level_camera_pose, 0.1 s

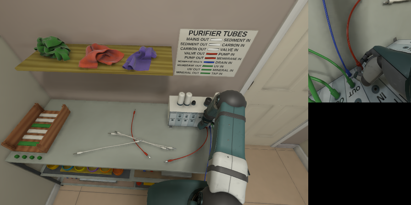R 406 917 577, 64 69 34, -72 70 -5, 0, tips 18 36 105, 19 58 107, 7 45 63. Base. Head 2 48. Camera 1794, 0 74 67, 100 0 0
R601729394564569534428570495000t500500500i500500500m500500500 B500500500 E500500

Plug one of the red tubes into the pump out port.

R601729395564569534429570494000t502517489i503481487
